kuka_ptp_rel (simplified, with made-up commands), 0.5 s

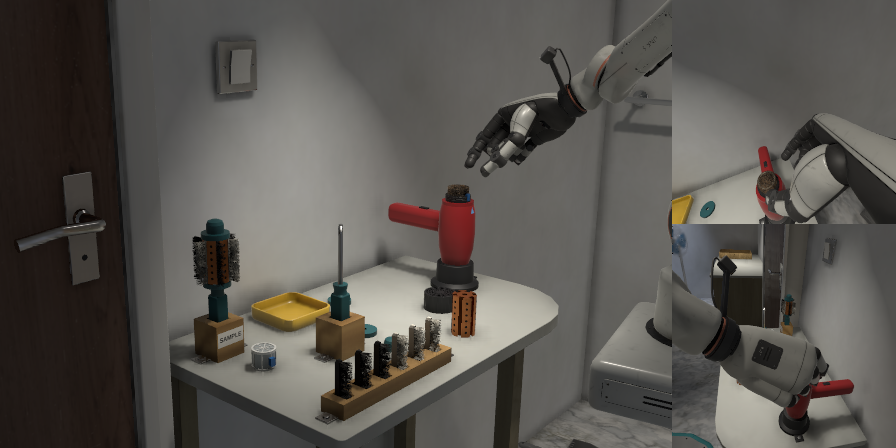R joints 45 -15 134 56 42 -44, 514 -193 247, 47 48 -74, 71 -71 -1, 36, tips 22 27 177, 22 106 178, 9 61 106, -14 57 94, -30 56 85. Torso joints 402. Camera -81 1274 546, 52 -82 -26, -85 -53 0

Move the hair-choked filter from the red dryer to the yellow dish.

PTP_REL {A1 -1.39, A2 0.58, A3 0.47, A4 1.88, A5 -1.78, A6 -0.37}
GRIP(35.6)
SET_thumb({thumb_x 0.1, thumb_y 1.4, thumb_z 0.6})
SET_index({index_x 0.3, index_y -1.7, index_z 0.5})
